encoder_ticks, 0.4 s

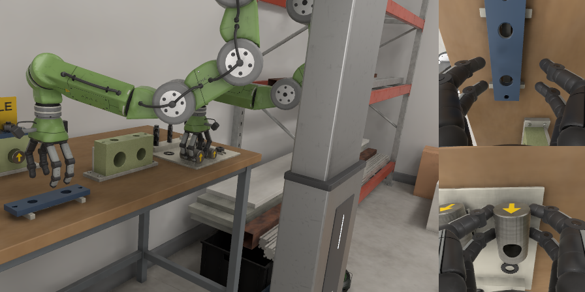R joints -13 -34 66 63 138 117 63, 406 -134 27, 0 -5 -100, -1 100 -5, 41, tips 18 -28 146, 18 29 146, -18 29 146, -18 -28 146. L joints 31 -10 51 62 133 130 -78, 436 414 68, 0 0 -100, 100 0 0, 70, tips 18 44 147, 18 -42 147, -18 -42 147, -18 43 147. Torso joints 824. Base. Camera -428 957 426, 54 -80 -25, -81 -58 9
1900,1660,2798,2765,3619,3380,2763,41,18,-28,146,18,29,146,-18,29,146,-18,-28,146,2405,1938,2631,2753,3562,3528,1158,70,18,44,147,18,-42,147,-18,-42,147,-18,43,147,824,0,0,2048

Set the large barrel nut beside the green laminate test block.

1838,1662,2845,2770,3573,3466,2774,26,18,-6,139,18,-4,134,-18,-4,133,-18,5,133,2406,1937,2630,2753,3562,3527,1158,70,18,43,147,18,-43,147,-18,-43,147,-18,43,147,825,0,0,2048
